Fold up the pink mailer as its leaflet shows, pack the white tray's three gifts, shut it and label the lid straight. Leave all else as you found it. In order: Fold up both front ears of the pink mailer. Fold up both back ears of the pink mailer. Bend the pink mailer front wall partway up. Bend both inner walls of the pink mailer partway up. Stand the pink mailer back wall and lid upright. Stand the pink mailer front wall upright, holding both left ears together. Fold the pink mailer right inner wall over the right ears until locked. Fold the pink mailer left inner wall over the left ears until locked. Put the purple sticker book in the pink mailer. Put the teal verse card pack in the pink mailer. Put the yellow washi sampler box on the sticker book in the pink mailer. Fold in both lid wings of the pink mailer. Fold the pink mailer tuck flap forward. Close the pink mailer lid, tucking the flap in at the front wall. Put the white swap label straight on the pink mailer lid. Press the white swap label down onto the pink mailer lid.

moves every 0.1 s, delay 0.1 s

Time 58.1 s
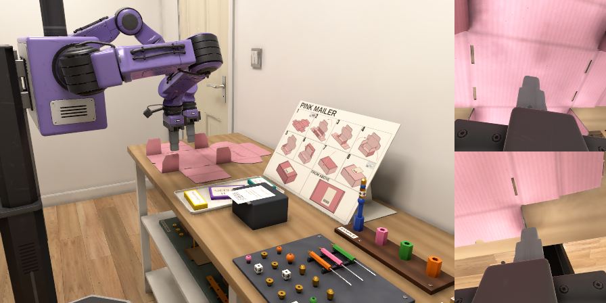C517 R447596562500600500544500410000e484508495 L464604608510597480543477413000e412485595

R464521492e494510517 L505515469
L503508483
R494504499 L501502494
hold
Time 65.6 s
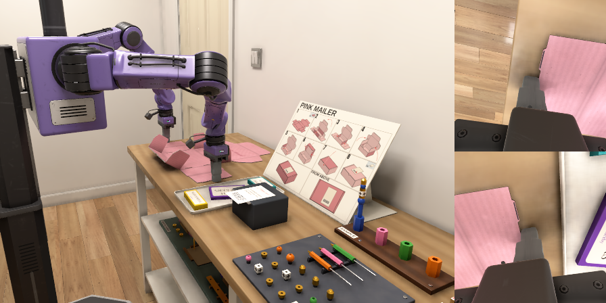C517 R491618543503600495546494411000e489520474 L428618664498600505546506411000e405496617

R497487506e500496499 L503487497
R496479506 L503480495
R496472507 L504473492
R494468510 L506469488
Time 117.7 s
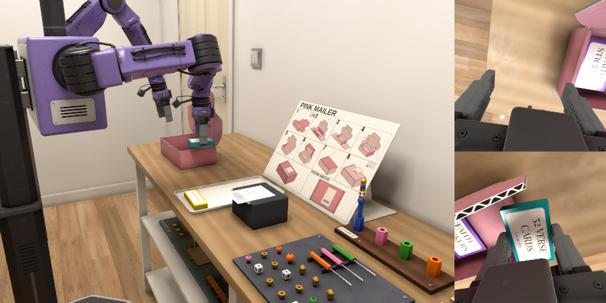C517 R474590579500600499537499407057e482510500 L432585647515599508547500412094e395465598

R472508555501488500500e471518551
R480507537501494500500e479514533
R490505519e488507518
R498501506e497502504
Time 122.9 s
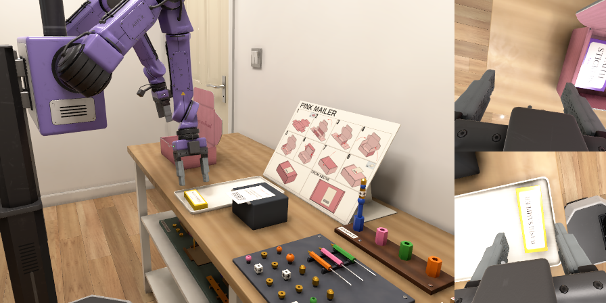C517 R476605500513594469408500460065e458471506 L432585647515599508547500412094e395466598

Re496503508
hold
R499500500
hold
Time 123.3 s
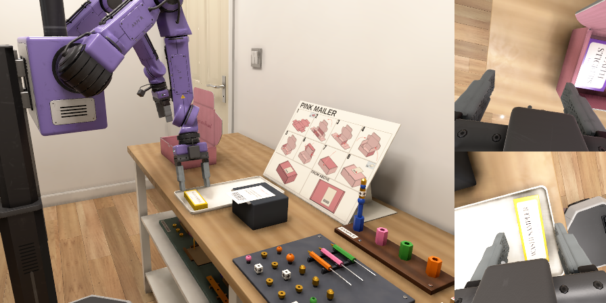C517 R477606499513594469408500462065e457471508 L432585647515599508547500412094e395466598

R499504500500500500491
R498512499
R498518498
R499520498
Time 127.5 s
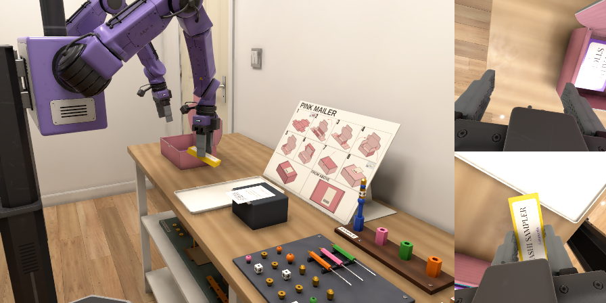C517 R482590537493600493468491406039e474476483 L432585647515599508547500412094e395466598

R503489537506478509500
R502490540506478507500
R498491544506478505500
R492494550506478500500e501517527
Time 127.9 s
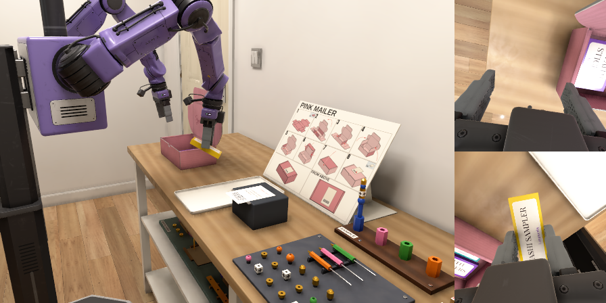C517 R483586550485599497493496400039e478483486 L432585647515599508547500412094e395466598

R485497555506479495500e494512535
R478501559506481489500e484505544
R473504561506484484500e475500550
R470506561506485482500
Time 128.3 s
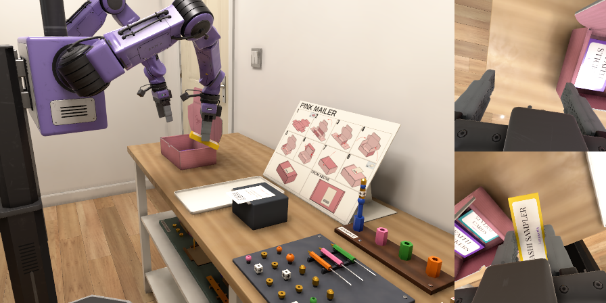C517 R478586568491600500517501402039e474486500 L432585647515599508547500412094e395466598

R469506562506486481500
R469506561506486481500e462505550
R469506561507487480500e460510548
R469506561507487481500e464519543
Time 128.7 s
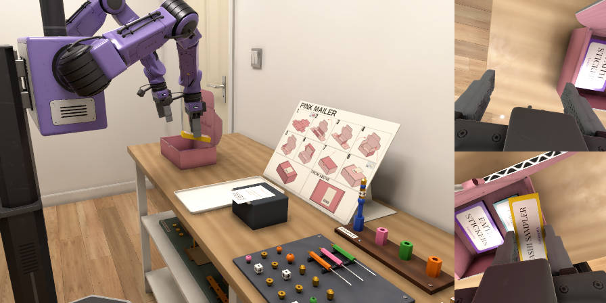C517 R469588589512599506534502406039e462488517 L432585647515599508547500412094e395465598

R469507560506488483500e471531538
R471510557505491488500e479544533
R476510547503495492500e485545524
R486508529
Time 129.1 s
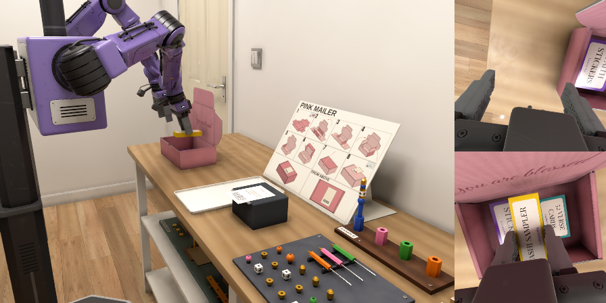C517 R460590607527595513545500411039e455496527 L432585647515599508547500412094e395466598

hold
hold
hold
R500499500501500500500
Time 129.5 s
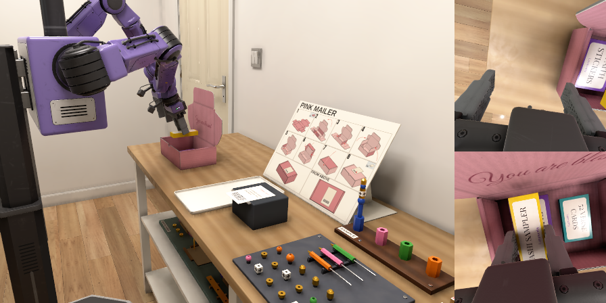C517 R456592614530594515547499412039e452504531 L432585647515599508547500412094e395466598

hold
R500500500
R500502499
R500513499e504513500
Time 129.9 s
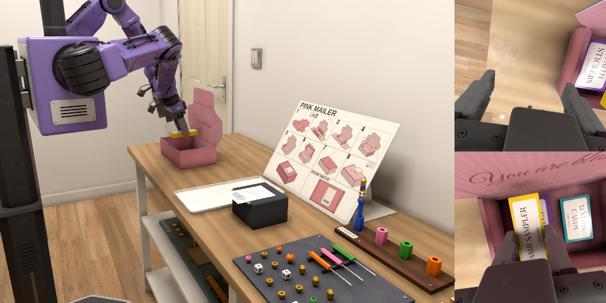C517 R456592614530594516547500412039e452504531 L432585647515599508547500412094e395466598

R499528499e506529502
R499540500e506541502
R500544500e505546500 Le500500500
R500539500e503542499
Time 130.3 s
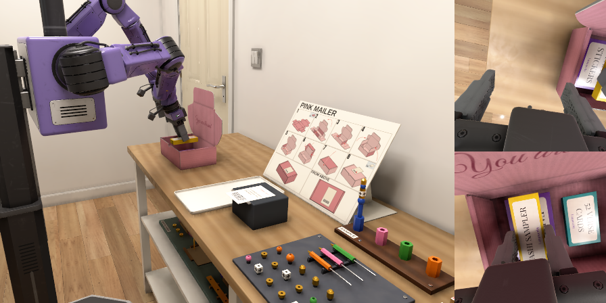C517 R456603614530594516547500412039e454515531 L432585647515599508547500412094e395466598

R500529500e502533497
R500517499e502521497
R500508499
hold
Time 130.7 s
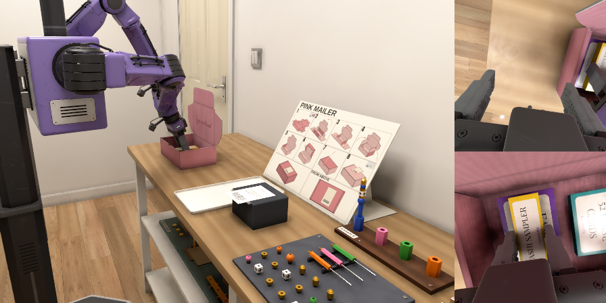C517 R456611614530594516547500412039e455524530 L432585647515599508547500412094e395466598

hold
hold
R499500500500500500509
hold
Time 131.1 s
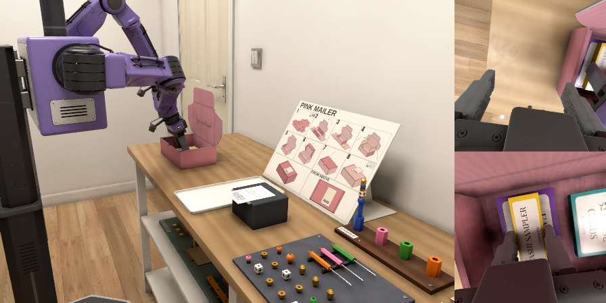C517 R456611614530594516547500412048e455524530 L432585647515599508547500412094e395466598

hold
hold
R500490500
R500471500
R501452499
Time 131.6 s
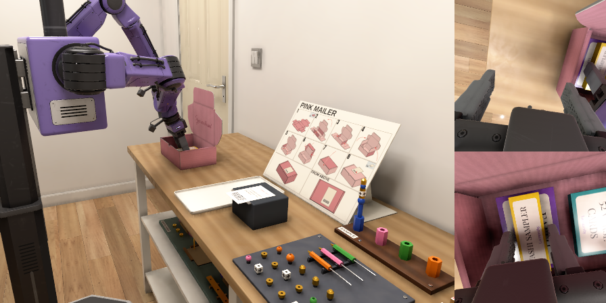C517 R456609614530594516547500412048e456522530 L432585647515599508547500412094e395466598

R501442496500500501500e514464491
R505446486498500504500e521468484
R511459470495500509500e531474473
R517473455493500513500e539481463
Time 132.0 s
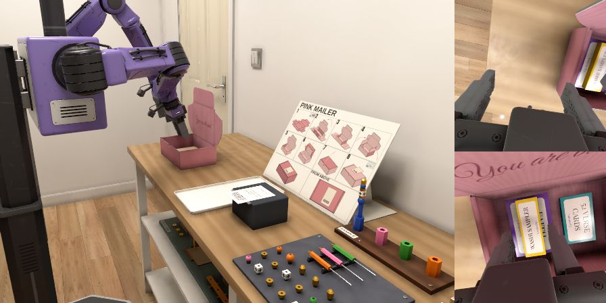C517 R456592612528595515547500412048e462511525 L432585647515599508547500412094e395466598

R521482445491500516500e542487455
R522486441491500517500e540491452
R522486440490500517500e535494452
R517488449491500515500e527497458
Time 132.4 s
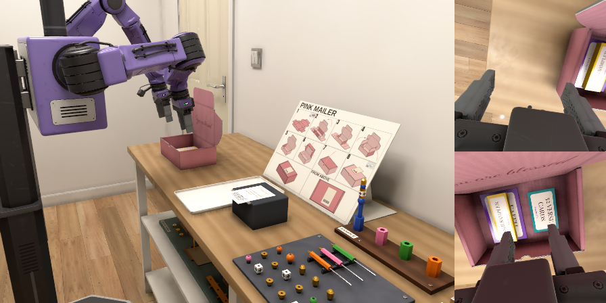C517 R463585594511599507547501412048e476506510 L432585647515599508547500412094e395466598

R511493467494500510500e516500474
Re507501488
hold
hold
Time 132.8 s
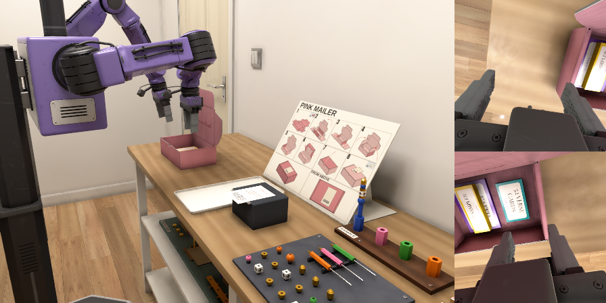C517 R467583583500600501547501412048e480506503 L432585647515599508547500412094e395466598

hold
R507491498505495502540 L508490498496505498500
R515482497510491503540 L516480496491510497500
R521475496514487504540 L522472495488514495500
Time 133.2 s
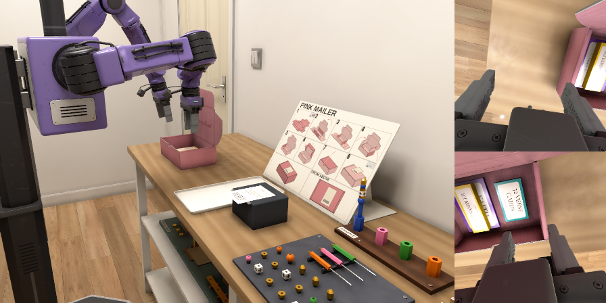C517 R468581583499600503549503413065e481506499 L433584646516599505544497410094e393465600

R522474495516486504514 L524470495486516495500
R522474495516485505500 L524470495486516494500
R522473496516485505500e512511462 L523470495486516494500
R522472496516485505500e510514464 L523470495486516494500
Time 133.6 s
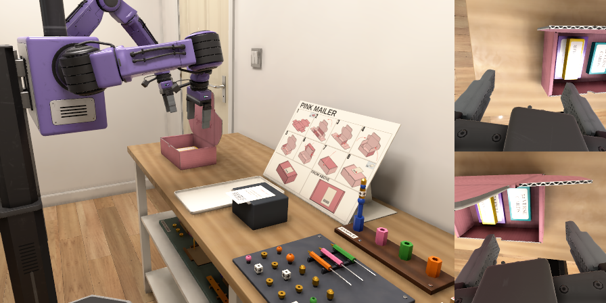C517 R475572582492598520562521424094e486508486 L441574645521597486527481406094e387464607

R522473496516486505500 L523470494486516495500
R523473496516486505500 L524470495486516495500
R524476498515486504500 L527472496486515495500
R529485506513488503500 L534483500488513495500
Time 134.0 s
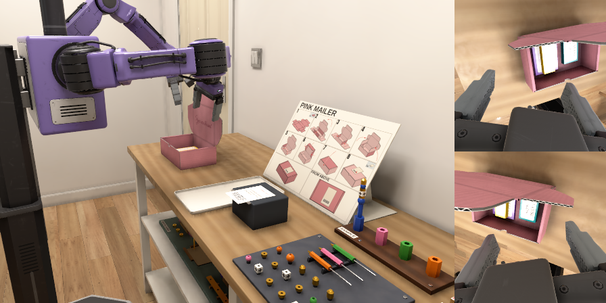C517 R483563580482592536572537441094e489512476 L449564643523592467508464407094e385468614

R531495515510491503500e500516509 L538494503491509496500
R525502515 L530502504495506498500
hold
L506501501499501499500
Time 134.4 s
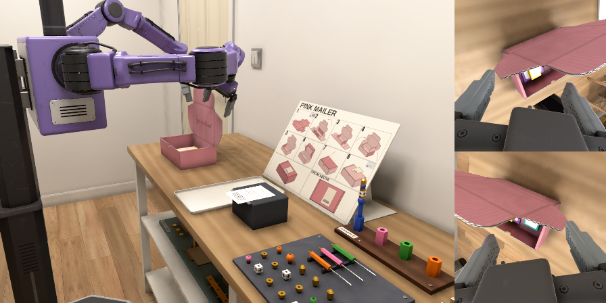C517 R492561584475587543576545453094e488516478 L460561644521587456496455411094e390478619

hold
hold
hold
R497512506500502500500 L503512493500497501500
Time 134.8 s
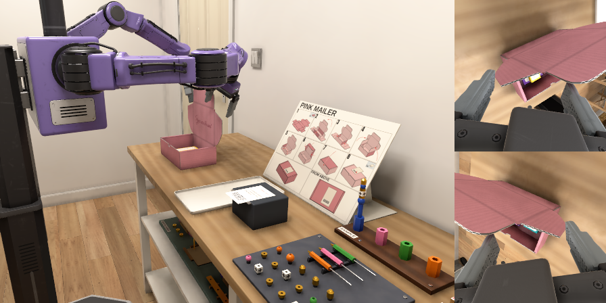C517 R492561584475587543576545453094e488516478 L461561643522587455496455411094e390478620

R493523511500504500500 L506523486499495502500
R490529514499506502500 L507529482499493503500
R491526513498508503500 L506526484498492503500
R494518509497510505500e498508507 L504517490498490504500
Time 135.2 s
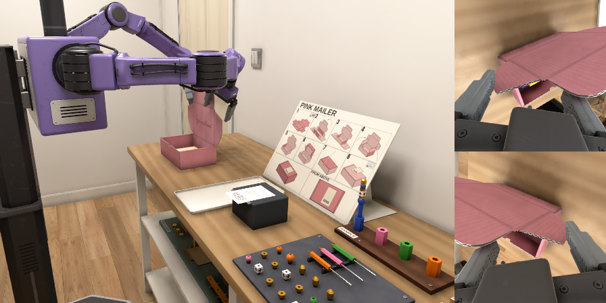C517 R490568587476587544573546450094e488519481 L463568639523587455502454411094e393480618

R495509504497511505500 L500509493497489505500
R496503500497512506500 L498503496497488506500
R496500499497512506500 L497500497497488506500
R495499499498513504500 L497500496498487504500
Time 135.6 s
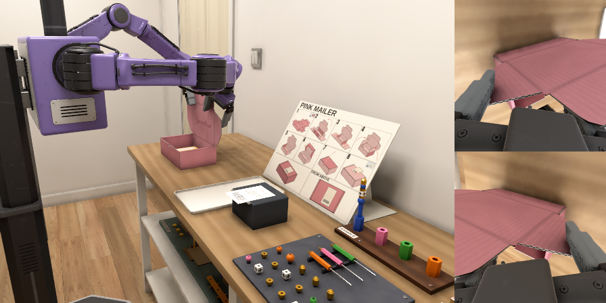C517 R488572589476587544563548439094e488519482 L463571637523587456516452414094e394479617

R494499499499513503500 L497499496498487502500e498490492
R494499500500513502500 L497499495499487501500e497488492
R493499500501513501500 L497499495499487500500e496488492
R493499501501513501500 L497499494499487499500
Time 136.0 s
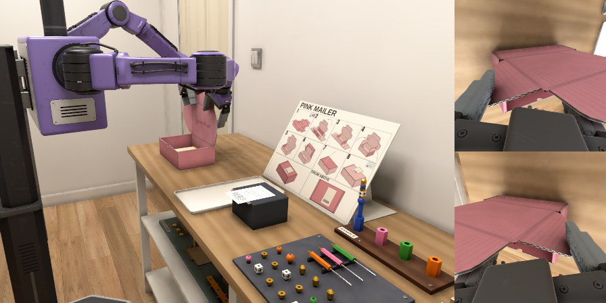C517 R487571589480587546552549430094e488517480 L462571636527587458529451418094e393476615

R493499502502513500500 L498499493499487499500
R493499502502513500500 L498499493499487499500
R493499503503514500500 L499499492498486498500
R491498505504517500500e500492498 L499499490498484496500
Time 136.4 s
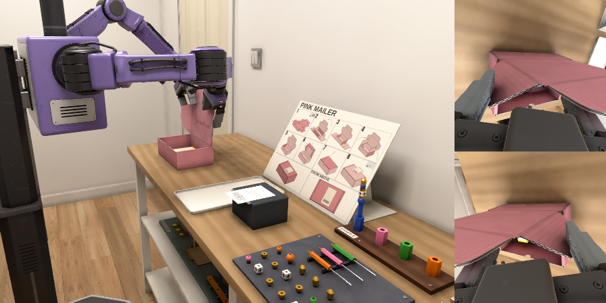C517 R485571589488586550541550424094e488514478 L461571634534586462541450423094e390472613

R489498508506519499500e500493497 L500498486498482494500
R487497511508519498500 L502497483498481492500
R487497513509517497500 L504497482498483491500
R488497515508513496500 L506497483498487491500
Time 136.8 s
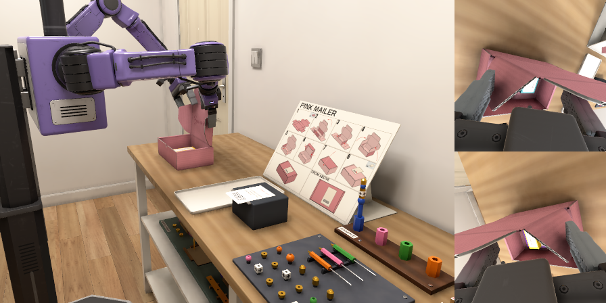C517 R481571591500583556526554420094e488511478 L461570630547583469552446434094e385466612

R490497516507509496500 L508498484499492493500
R493498514 L507498488500496495500
hold
R501500498500499500500 L499500501500501501500
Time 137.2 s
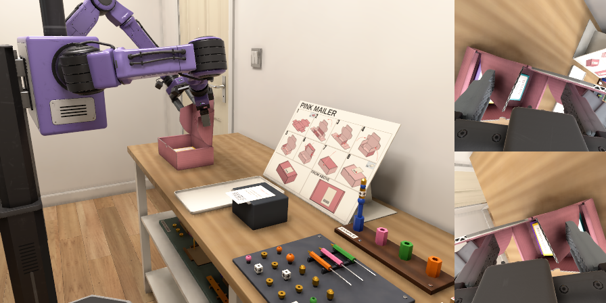C517 R478570596510579561520559422094e488510482 L463570625556579473553441439094e382465613

R506500488497496502500 L494500509499504504500
R510502483494491503500 L492502516500509506500
R512502483493486504500 L493502518501514508500
R510501487493484502500 L495502516502516507500
